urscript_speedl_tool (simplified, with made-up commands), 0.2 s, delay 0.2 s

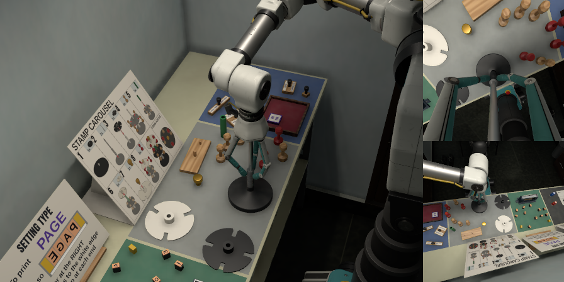R 60 1041 942, 1 100 0, 98 -1 19, 19, tips 0 -16 199, 14 8 199, -14 8 199. Base. Camera 1140, -3 70 71, 100 4 0

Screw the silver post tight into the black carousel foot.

speedl(in_tool([-0.001, 0.001, -0.002, 0.00, 0.02, -2.07]), a=5)
rq_move(227)
set_thumb([0.000, 0.000, 0.000])
set_index([0.000, 0.000, 0.000])
set_middle([0.000, 0.000, 0.000])
set_base([0.000, 0.000, 0.00])
